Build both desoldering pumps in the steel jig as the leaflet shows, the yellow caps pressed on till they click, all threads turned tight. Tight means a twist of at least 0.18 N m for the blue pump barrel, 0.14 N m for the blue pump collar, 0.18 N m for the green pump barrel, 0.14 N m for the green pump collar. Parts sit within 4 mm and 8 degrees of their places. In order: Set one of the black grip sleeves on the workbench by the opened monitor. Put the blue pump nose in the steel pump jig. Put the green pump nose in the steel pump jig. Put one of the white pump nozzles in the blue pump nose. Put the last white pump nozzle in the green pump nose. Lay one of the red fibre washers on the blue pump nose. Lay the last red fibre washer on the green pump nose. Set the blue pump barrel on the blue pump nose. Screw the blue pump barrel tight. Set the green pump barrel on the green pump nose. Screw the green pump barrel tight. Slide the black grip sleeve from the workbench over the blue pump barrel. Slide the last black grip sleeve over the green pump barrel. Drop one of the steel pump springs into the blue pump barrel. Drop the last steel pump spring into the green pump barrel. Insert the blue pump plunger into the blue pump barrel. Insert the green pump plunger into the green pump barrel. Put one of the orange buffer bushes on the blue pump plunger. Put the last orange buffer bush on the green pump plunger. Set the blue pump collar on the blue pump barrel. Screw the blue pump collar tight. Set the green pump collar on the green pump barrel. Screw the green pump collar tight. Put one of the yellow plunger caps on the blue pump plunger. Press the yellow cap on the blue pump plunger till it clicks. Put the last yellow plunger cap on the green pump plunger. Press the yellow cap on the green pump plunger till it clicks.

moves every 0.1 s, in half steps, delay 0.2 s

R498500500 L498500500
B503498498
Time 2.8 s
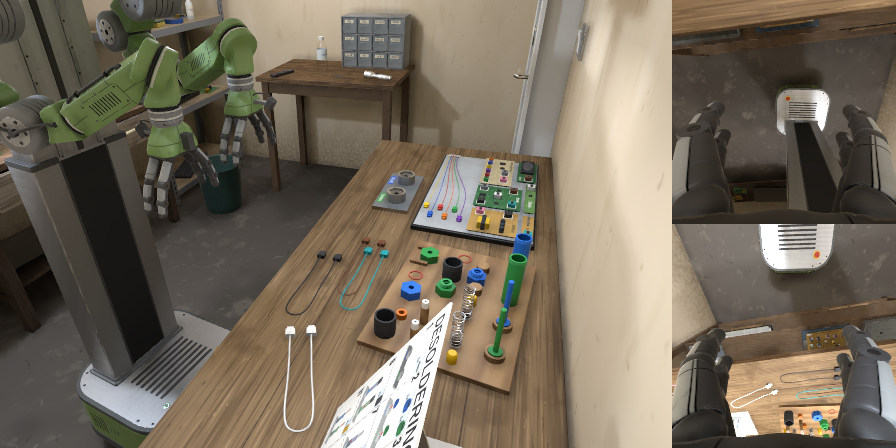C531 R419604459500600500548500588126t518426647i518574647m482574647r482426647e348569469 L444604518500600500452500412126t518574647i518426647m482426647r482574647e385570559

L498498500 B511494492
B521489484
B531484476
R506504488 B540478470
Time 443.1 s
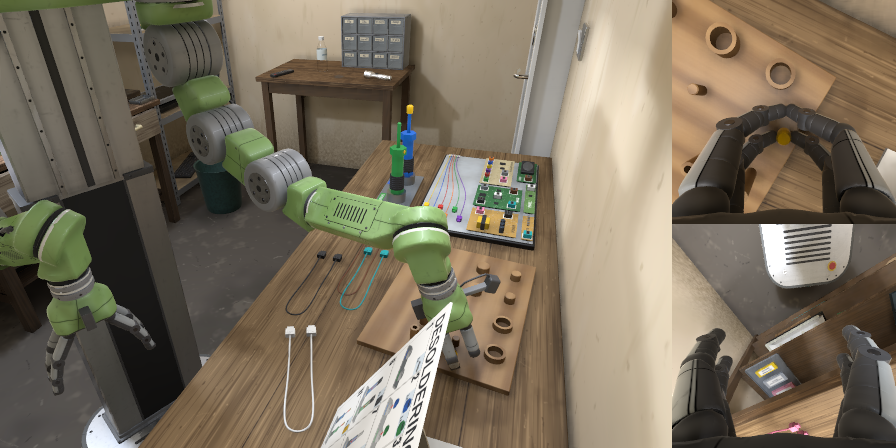C531 R396646388500600500578500562126t518426647i518574647m482574647r482426647e333605427 L549648389534594501503500400000t518508644i518495643m482486646r482515646e471589440

Lt500499499i500501499m500510496r500490496
Lt500493497i500509496m500516494r500484494
Lm500516493r500484493
Li500507497
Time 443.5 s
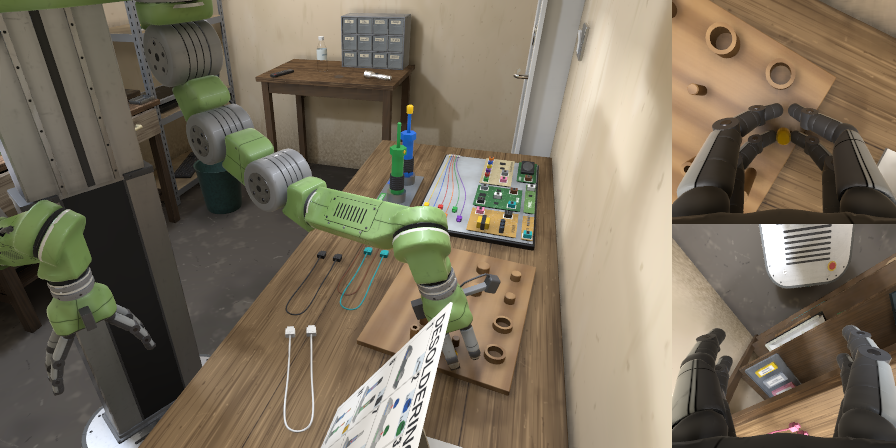C531 R396646388500600500578500562126t518426647i518574647m482574647r482426647e333605427 L549648389534594501503500400000t518509644i518494643m482485646r482515646e471589440

Lt500499500i500501500m500512496r500489496
Lt500505502i500494503m500504499r500497499
hold
Lt500502501i500497501m500507498r500494498
Lt500495498i500506497m500513495r500487495
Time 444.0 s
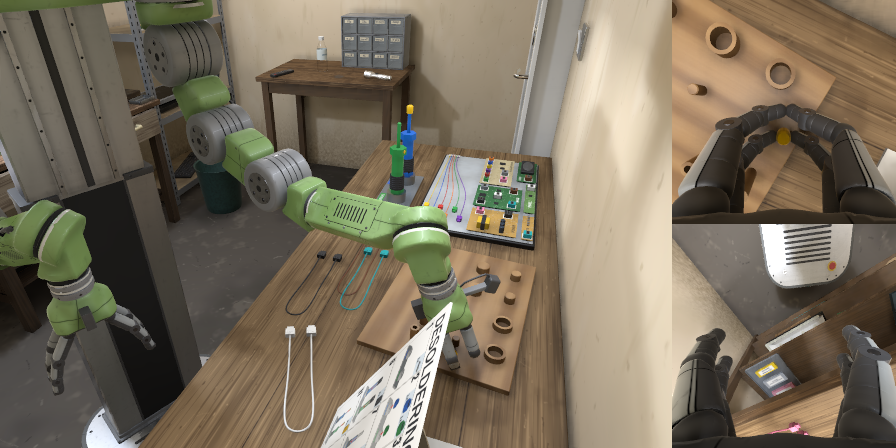C531 R396646388500600500578500562126t518426647i518574647m482574647r482426647e333605427 L549648389534594501503500400001t518510645i518493644m482485646r482515646e471589440

Lt500492496i500510495m500516493r500483493
hold
Lt500496498
Lt500503502i500496502m500506498r500493498
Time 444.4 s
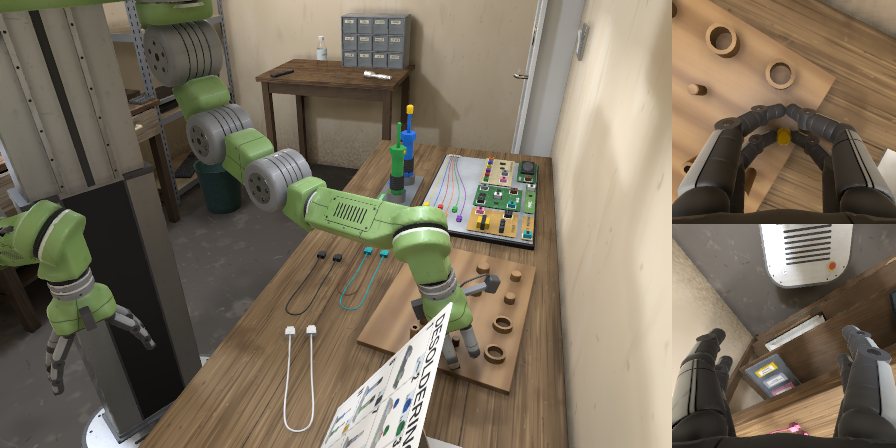C531 R396646388500600500578500562126t518426647i518574647m482574647r482426647e333605427 L549648389534594501503500400000t518508644i518495642m482486646r482515646e471589440

Lt500505502i500494503m500503499r500496499
hold
Lt500499499i500502499m500510496r500490496
L499490503t500493497i500510495m500516493r500484493
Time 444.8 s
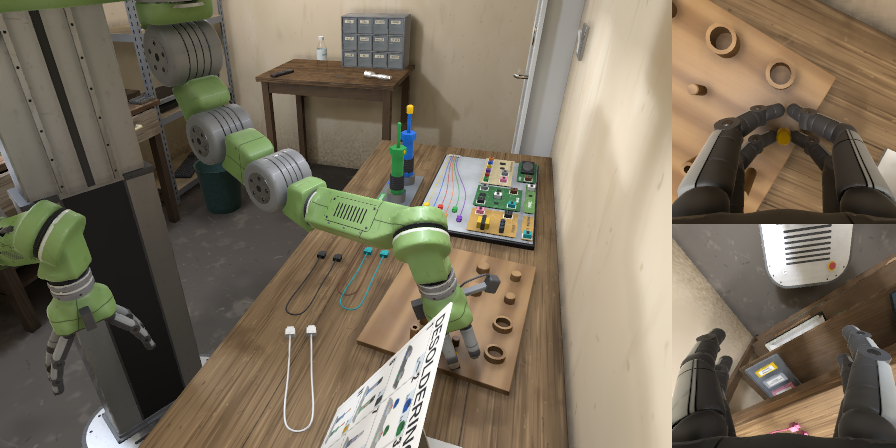C531 R396646388500600500578500562126t518426647i518574647m482574647r482426647e333605427 L549648389534594501503500400005t518512645i518490645m482485646r482515646e471589440

L499476503m500516493
L499456510
L497438523500496500500t500503501i500496502m500506498r500494498
L494436547500492500500t500505502i500494503m500504499r500496499
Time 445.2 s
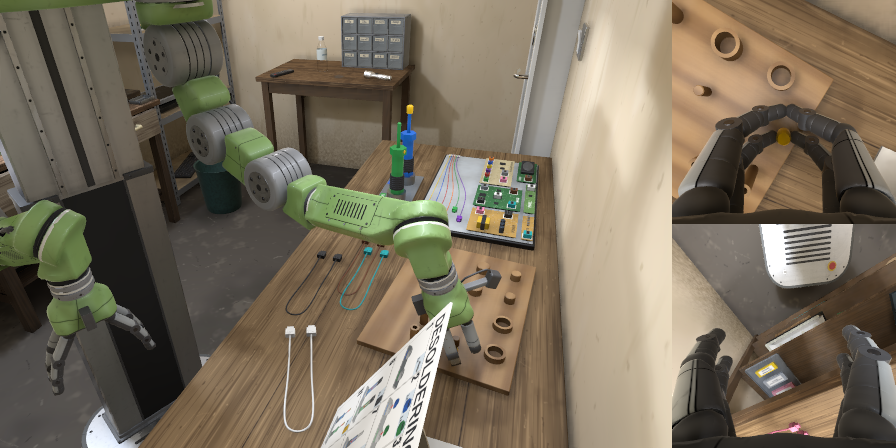C531 R396646388500600500578500562126t518426647i518574647m482574647r482426647e333605427 L549643389534594501503500400000t518508644i518496642m482486646r482514646e471588441

L493444573500488500500m500504499
L493454593500484500500t500498499i500502499m500510496r500490496
L492460601501482502500t500492497i500510496m500516494r500484494
L491464603501482502500i500510495m500516493r500484493
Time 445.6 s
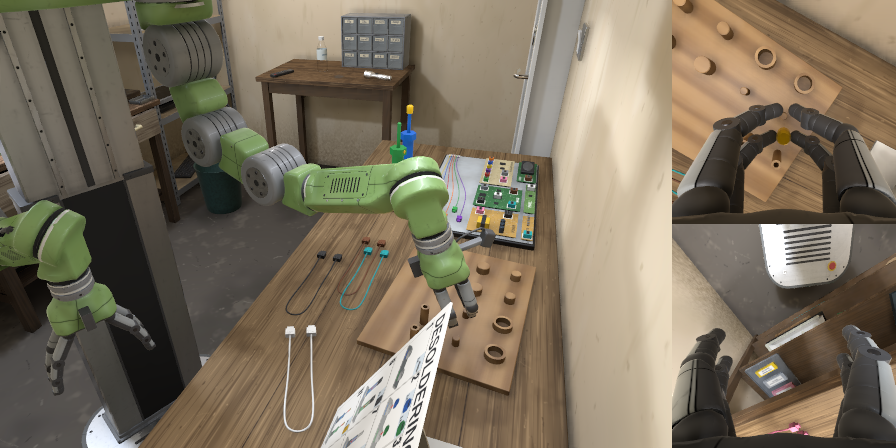C531 R396646388500600500578500562126t518426647i518574647m482574647r482426647e333605427 L548631403535594503511499401005t518512645i518491645m482485646r482515646e468590448

L491466603503482501500r500484494
L491466603503480501500t500503501i500497501m500506498r500494498
L492466605503480501500t500505502i500494502m500504499r500496499
L492466605503482501500i500494502r500496499
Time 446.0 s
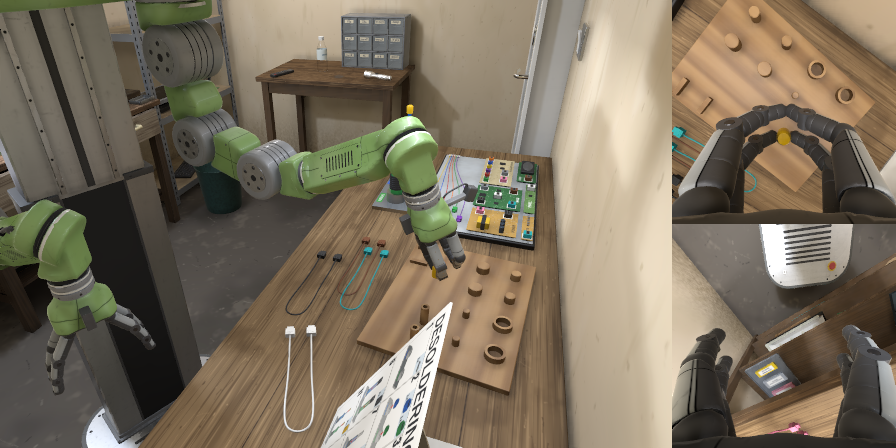C531 R396646388500600500578500562126t518426647i518574647m482574647r482426647e333605427 L546623425534594508524499403000t518508644i518495643m482486646r482515646e464591458

L492464605501482502500t500499499i500501499m500510496r500490496
L491464603501482502500t500493497i500509496m500516494r500484494
L491464603503482501500i500510496r500484494
L491466603503482501500
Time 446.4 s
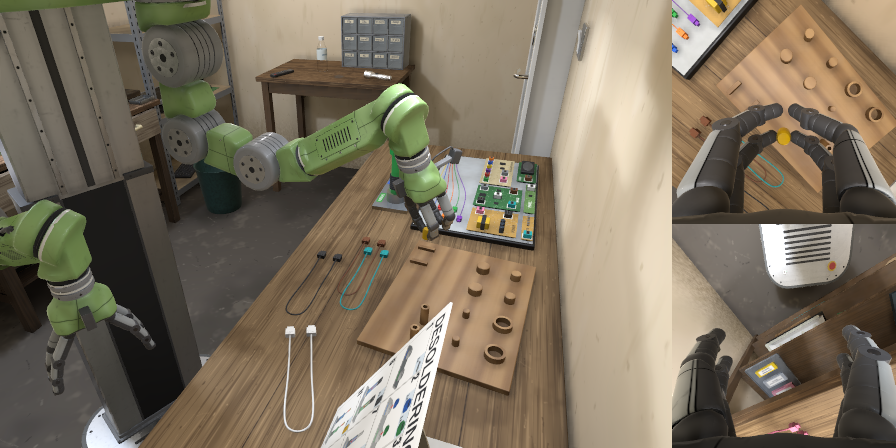C531 R396646388500600500578500562126t518426647i518574647m482574647r482426647e333605427 L545615450532594512538499407000t518508644i518495642m482486646r482514646e461590467

L491466603501482502500t500499500i500501500m500512496r500488496
L490464606501482502500t500505502i500494503m500504499r500496499
L490464606503482501500
L491464603502482499500t500502501i500497501m500507498r500493498
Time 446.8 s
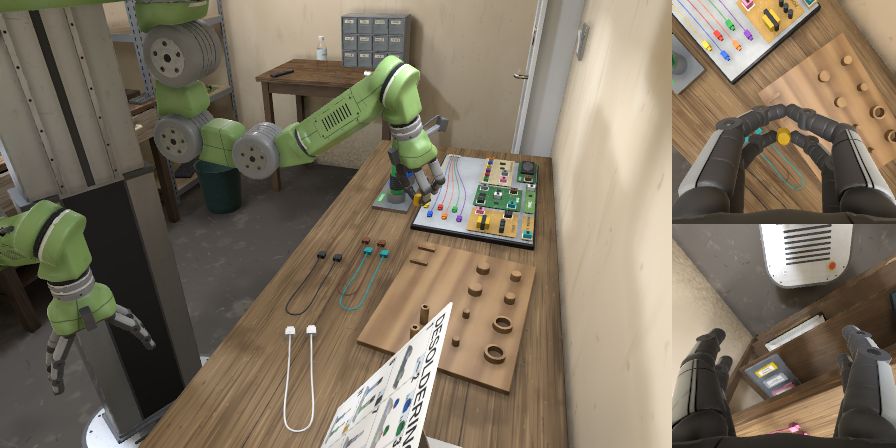C531 R396646388500600500578500562126t518426647i518574647m482574647r482426647e333605427 L543608469530594516548499412000t518509644i518494643m482485646r482515646e459587475

L490464602502480499500t500495498i500506497m500513495r500487495
L490464602501482502500t500492497i500510495m500516493r500484493e509486529
L490464602501482502500r500484493
L492464601503482501500
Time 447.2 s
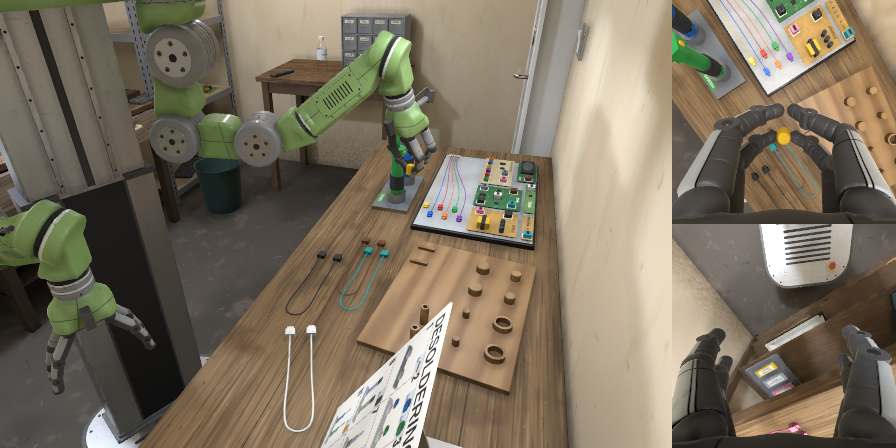C531 R396646388500600500578500562126t518426647i518574647m482574647r482426647e333605427 L541600494527594520560500420000t518508644i518495643m482486646r482514646e459583481

L492464601502482499500t500503501i500496502m500506498r500494498e515480535
L491464599500482500500t500505502i500494503m500504499r500496499e519482535
L490466597502484499500i500494502
L492470580502486499500t500499499i500502499m500510496r500490496
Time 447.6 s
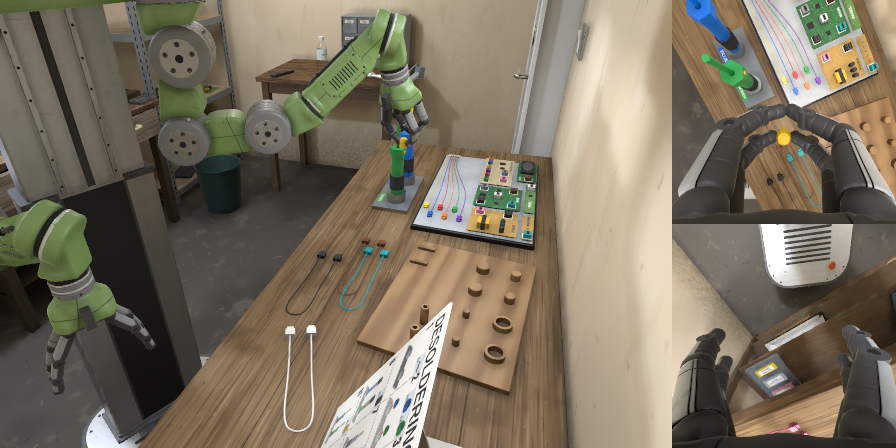C531 R396646388500600500578500562126t518426647i518574647m482574647r482426647e333605427 L540593514524594523570500428001t518510645i518493644m482485646r482515647e463579489

L494478558502490499500t500493496i500510495m500516493r500484493
L494484535502494499500m500516493r500484493
Lt500495498
Lt500503502i500496502m500506498r500494498
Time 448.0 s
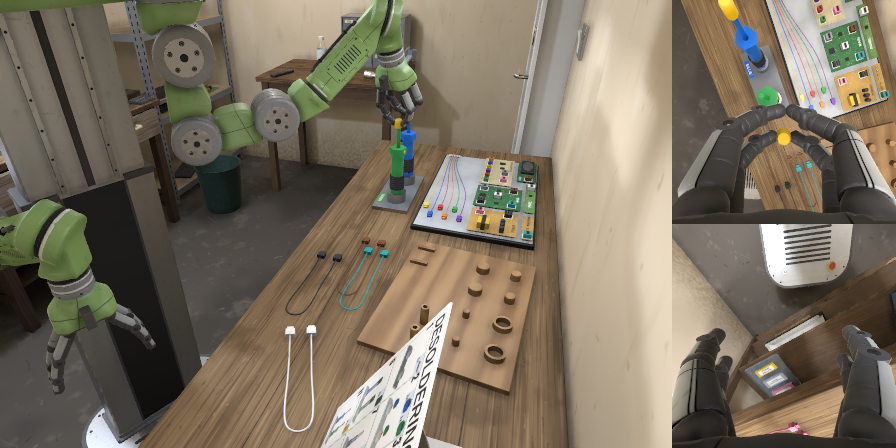C531 R396646389500600500578500562126t518426647i518574647m482574647r482426647e333605427 L539589527523594525575500434000t518508643i518496642m482486646r482514646e465575494

Lt500505503i500494503m500504499r500496499
Lt500504502m500504499r500496499
Lt500498499i500502499m500510496r500490496
Lt500492496i500510495m500516493r500484493
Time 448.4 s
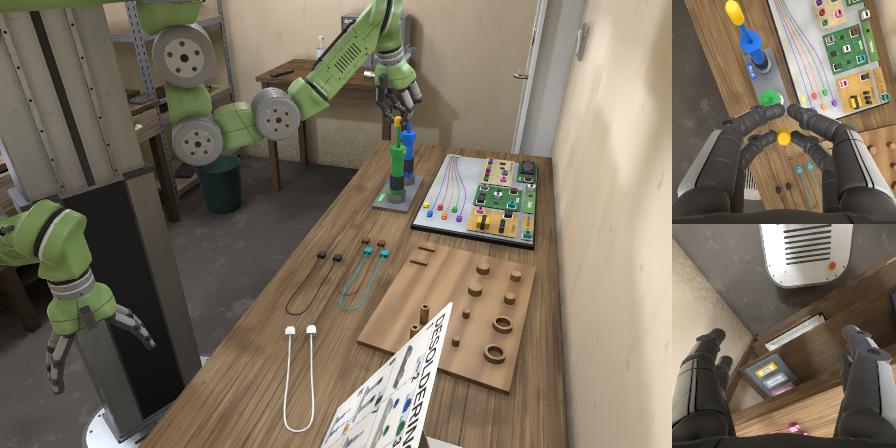C531 R396646388500600500578500562126t518426647i518574647m482574647r482426647e333605427 L539589527523594526575500434005t518512646i518491645m482485646r482515647e465575494

Lm500516493r500484493
L496498497t500496498
Lt500503502i500497502m500506498r500494498
Lt500505502i500494503m500504499r500496499
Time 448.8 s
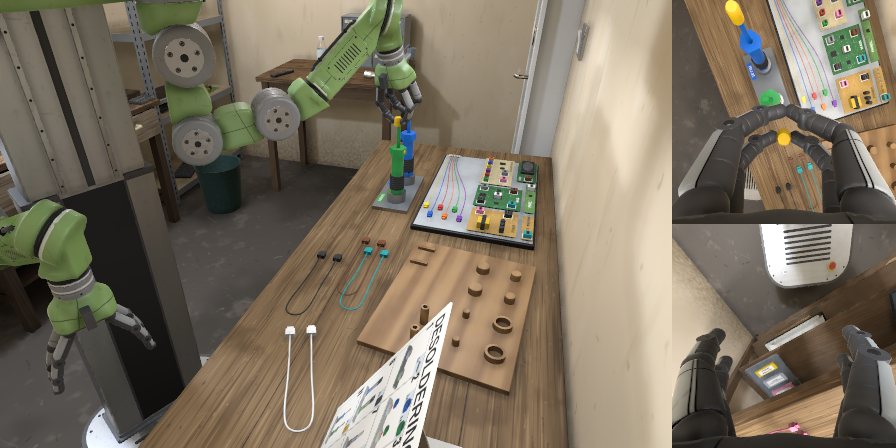C531 R396646388500600500578500562126t518426647i518574647m482574647r482426647e333605427 L539589527523594526575500434000t518508643i518495642m482486646r482514646e465575494

Lm500504499r500496499
L497498504t500499499i500502499m500510496r500490496
L502498515t500493497i500510495m500516493r500484493
L504500528
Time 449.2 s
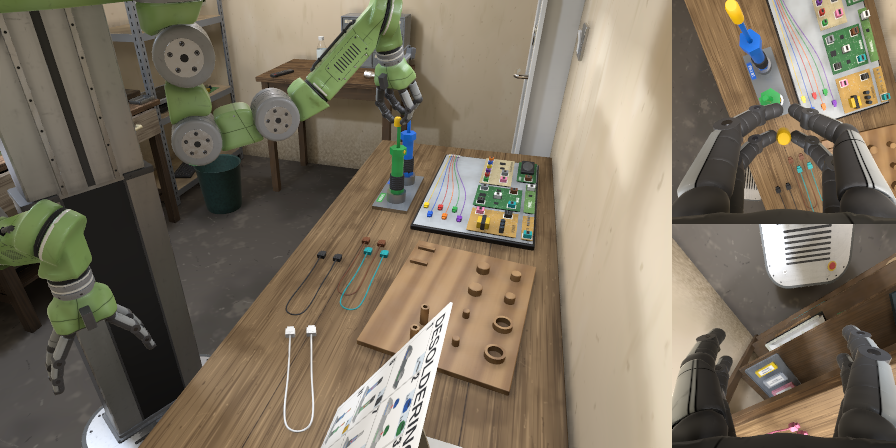C531 R396646388500600500578500562126t518426647i518574647m482574647r482426647e333605427 L539589528523594526575500434005t518512645i518491645m482485646r482515646e465575494

L505500538
L506498544500500500500t500502501i500496502m500506498r500494498
L507498542t500504502i500493503m500504499r500496499
L504500537i500494502
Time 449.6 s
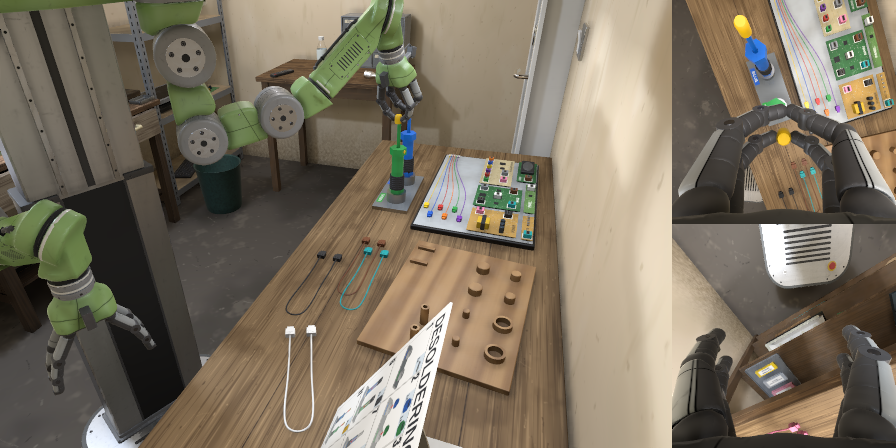C531 R396646388500600500578500562126t518426647i518574647m482574647r482426647e333605427 L540589535523594526575500434000t518509644i518495643m482486646r482515646e467575498

L502504524t500499500i500502499m500510497r500490497
L500508512t500493497i500510496m500516494r500484494
Li500510495m500516493r500484493
Li500507497
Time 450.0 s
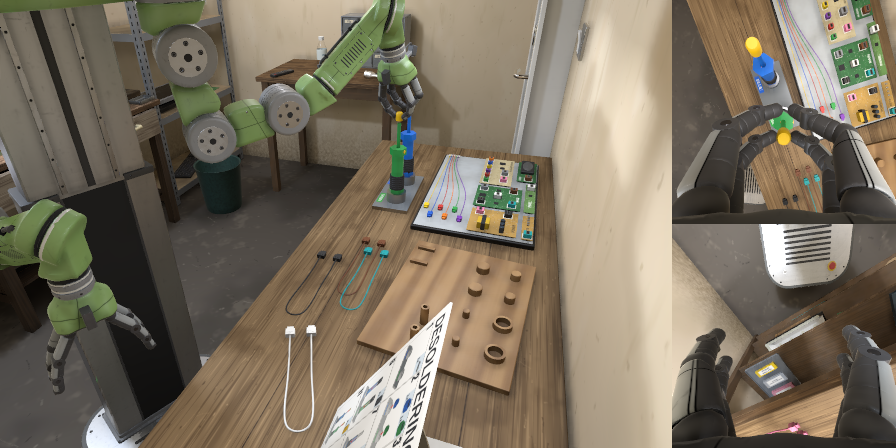C531 R396646388500600500578500562126t518426647i518574647m482574647r482426647e333605427 L542590541523594526575500434000t518509644i518494643m482486646r482515646e469575500

L497498499t500503501i500497501m500506498r500494498
Lt500505502i500494503m500503499r500496499
Li500494502m500504499r500496499
L497502499t500498499i500501499m500510496r500490496
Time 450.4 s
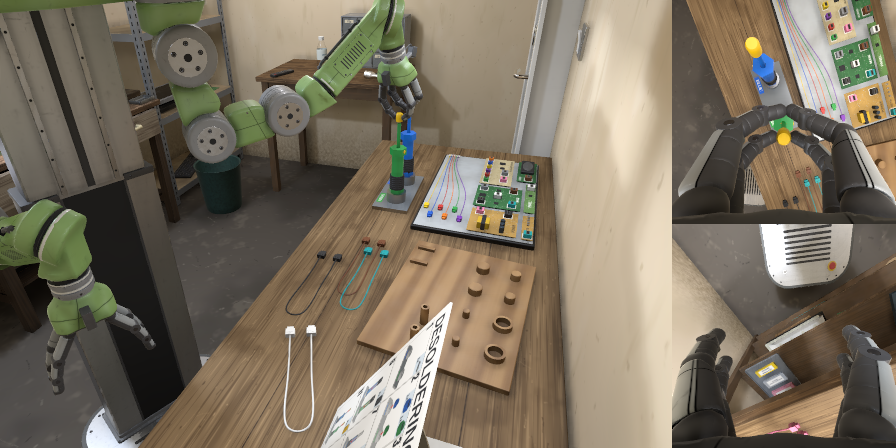C531 R396646388500600500578500562126t518426647i518574647m482574647r482426647e333605427 L542591541523594526575500434003t518511645i518492644m482485646r482515646e469576500

L499504498t500493496i500510495m500516493r500484493
L499506498m500516493
L497506499t500496498i500507497
L497508499t500503502i500496502m500506498r500494498
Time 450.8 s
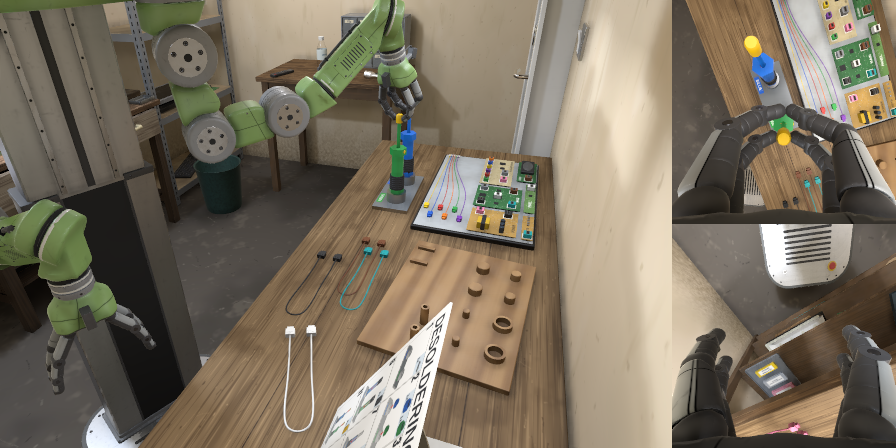C531 R396646388500600500578500562126t518426647i518574647m482574647r482426647e333605427 L542592541523594526575500434000t518508643i518496642m482486646r482514646e469576500

L497506499t500505502i500493503m500504499r500496499
L497504499t500504502m500504499
Lt500498499i500502499m500510496r500490496
Lt500492497i500510495m500516493r500484493
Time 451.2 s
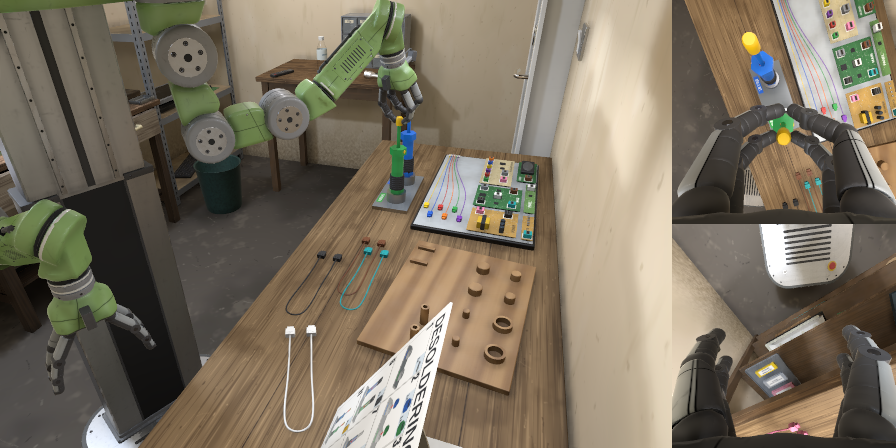C531 R396646388500600500578500562126t518426647i518574647m482574647r482426647e333605427 L542593541523594526575500434005t518512645i518491645m482485646r482515646e469578500

hold
Lt500496498i500507497
Lt500498499i500504499m500514495r500486495
Lt500503501i500498501m500508497r500492497
Lt500514502i500485503m500495500r500505500
Lt500521503i500475504m500485501r500515501
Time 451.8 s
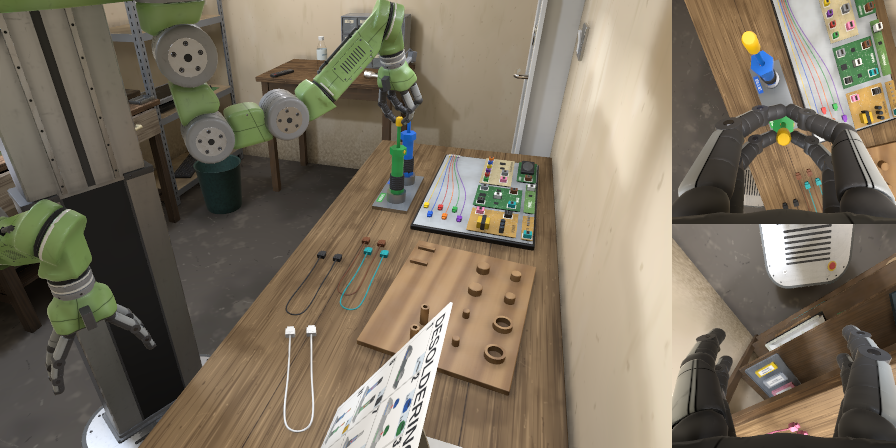C531 R396646388500600500578500562126t518426647i518574647m482574647r482426647e333605427 L542593541523594526575500434000t518508644i518495643m482486646r482514646e469578500

Lt500519502i500477503m500483501r500517501
hold
Lm500494500r500506500
hold
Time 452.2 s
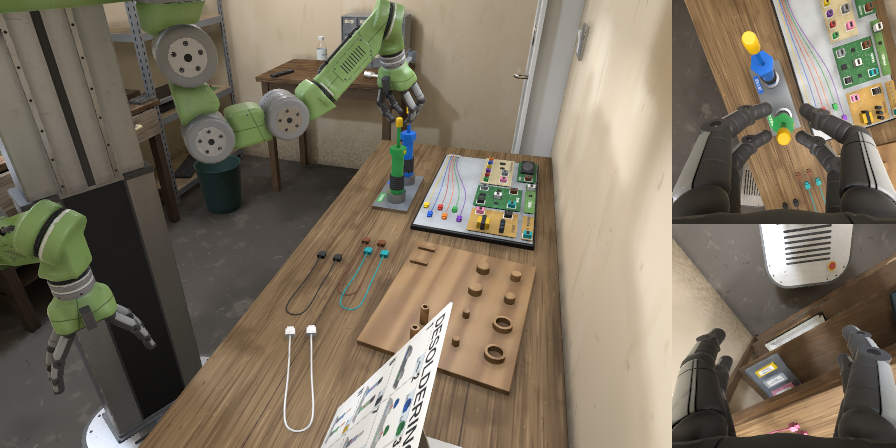C531 R396646388500600500578500562126t518426647i518574647m482574647r482426647e333605427 L542593541523594526575500434040t518529647i518473646m482472647r482528647e469578500

hold
hold
L496512497492500507500
L495528496484500513500
L493548495476500523500
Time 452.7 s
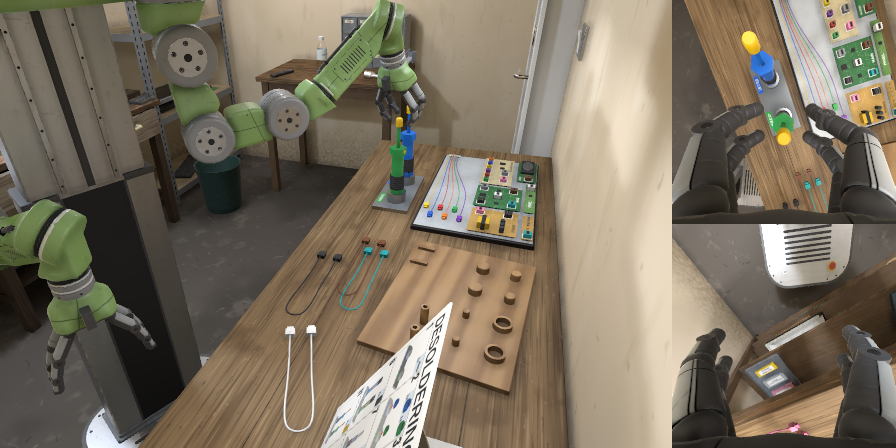C531 R396646388500600500578500562126t518426647i518574647m482574647r482426647e333605427 L542594541522594525575500434046t518531647i518469646m482469647r482531647e469577501

L490560494471500525500
L492564493473500522500
L492562493480500518500
L493550495490500510500
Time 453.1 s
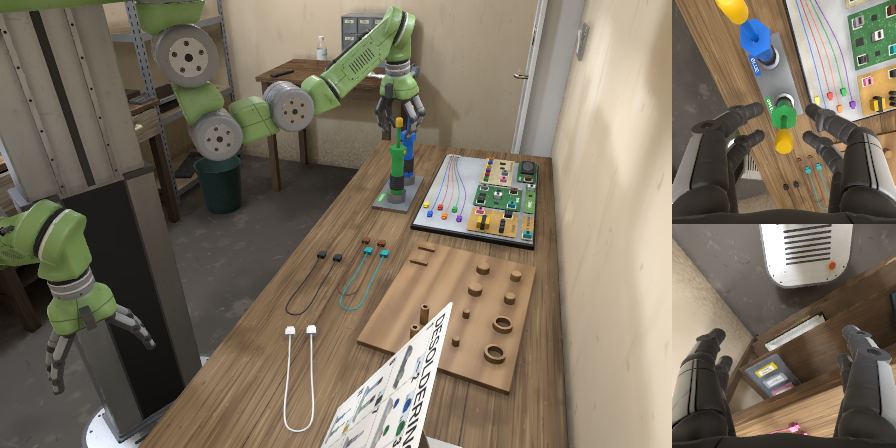C531 R396646388500600500578500562126t518426647i518574647m482574647r482426647e333605427 L540605539506600507575500434046t518531647i518469646m482469647r482531647e473573505

L496534497497500502500
L497516499
hold
L497498499
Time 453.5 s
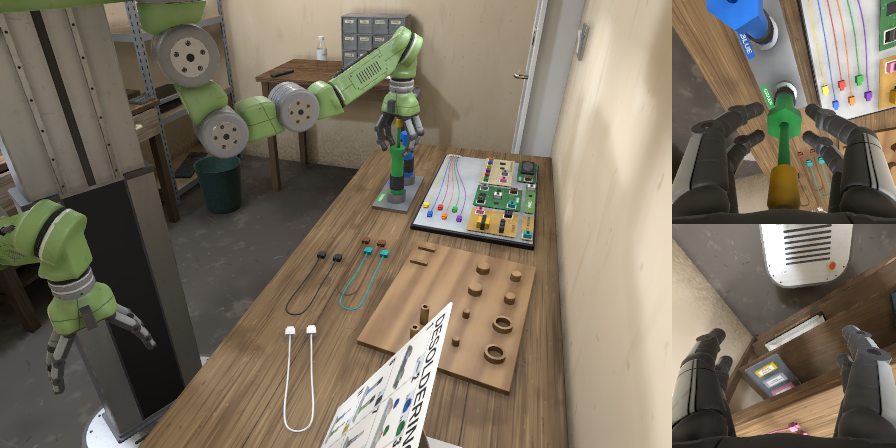C531 R396646388500600500578500562126t518426647i518574647m482574647r482426647e333605427 L539615538500600500575500434046t518531647i518469646m482469647r482531647e473576506

hold
hold
L497506499
L497514499
L497516499e497506499
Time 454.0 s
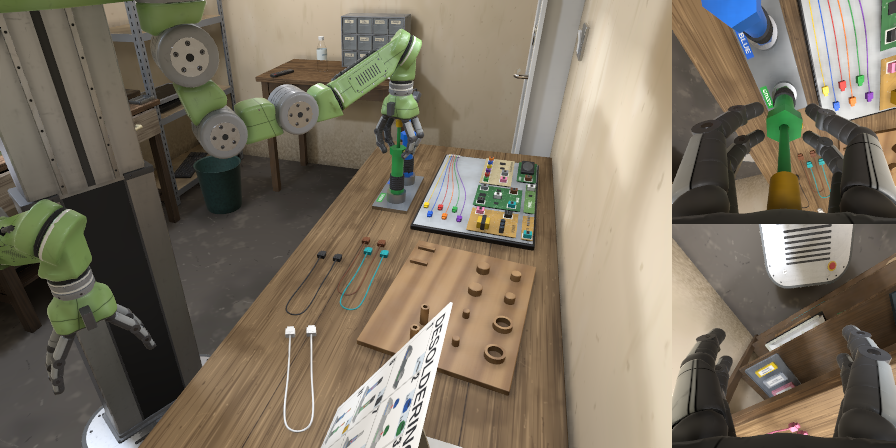C531 R396646388500600500578500562126t518426647i518574647m482574647r482426647e333605427 L539615538500600500575500434046t518531647i518469646m482469647r482531647e473577506

L497516499e497504499
L497522499e497510499
L497526499e497512499
L497532499
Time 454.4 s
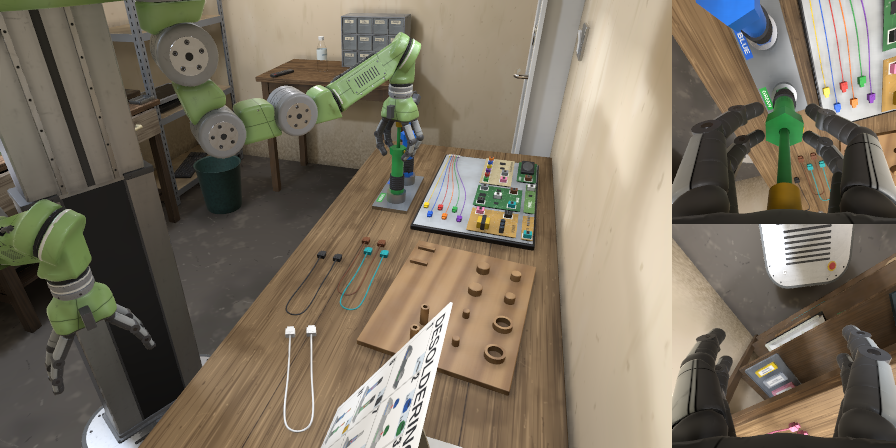C531 R396646388500600500578500562126t518426647i518574647m482574647r482426647e333605427 L539617538501600501575500434046t518531647i518469646m482469647r482531647e473578506

L499538498
L499538498
hold
hold
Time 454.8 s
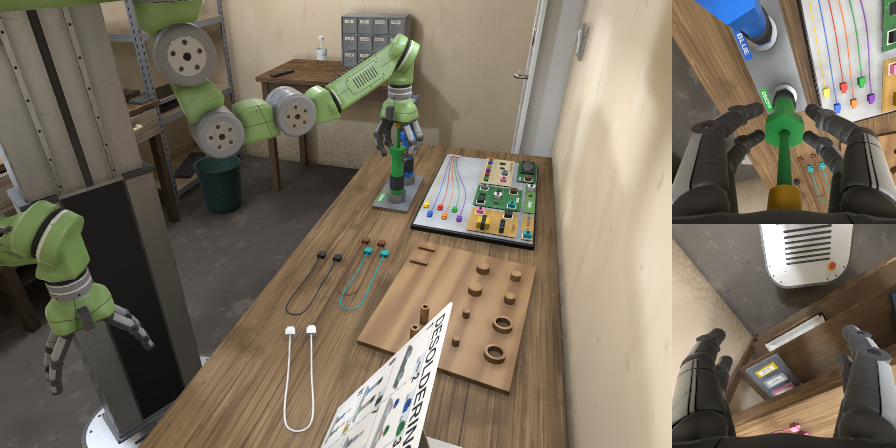C531 R396646388500600500578500562126t518426647i518574647m482574647r482426647e333605427 L539618538502600501575499434046t518531647i518469646m482469647r482531647e473578506

hold
L498514501t500506500i500494500m500495500r500505500
L498490501t500511500i500488500m500489500r500511500
L500452500t500516500i500484500m500484500r500516500
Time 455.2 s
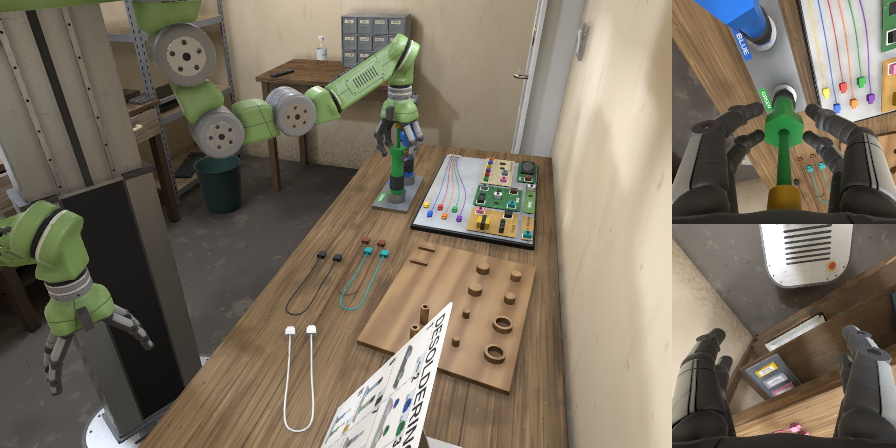C531 R396646388500600500578500562126t518426647i518574647m482574647r482426647e333605427 L539617538501600501575500434048t518532647i518468646m482468647r482532647e473577506

L500414500t500517500i500482500m500482500r500518500
L496394497
L494396497
L495416496502500499500
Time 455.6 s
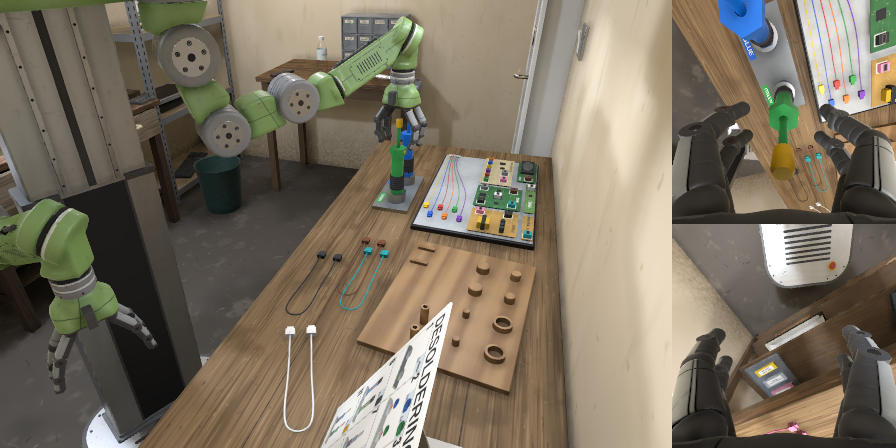C531 R397646389500600500578500562126t518426647i518574647m482574647r482426647e333605427 L540603538500600500575500434086t518552647i518449647m482449647r482551647e474566506

L500440496506500494500
L503464489512500489500
L504480482520500482500
L505484476525500479500
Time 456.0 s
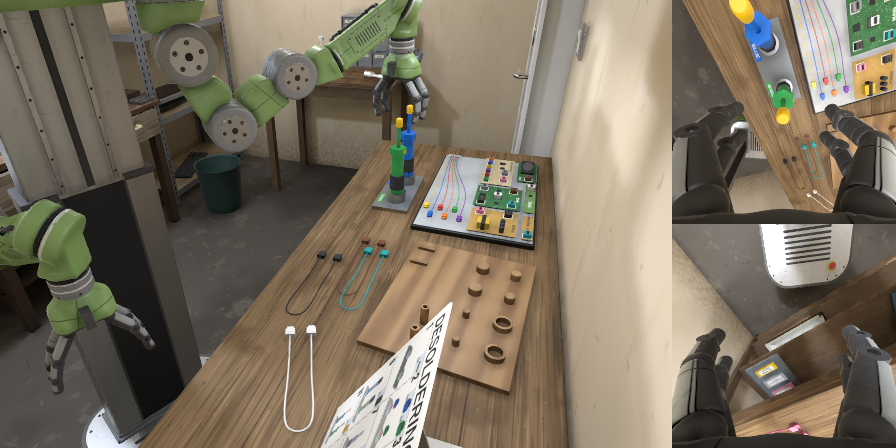C531 R396646389500600500578500562126t518426647i518574647m482574647r482426647e333605427 L540589537506600507575500434090t518553647i518447647m482447647r482553647e473558504

L508484468525500479500
L513482461522500481500
L519478453516500484500
L527470441503500496500
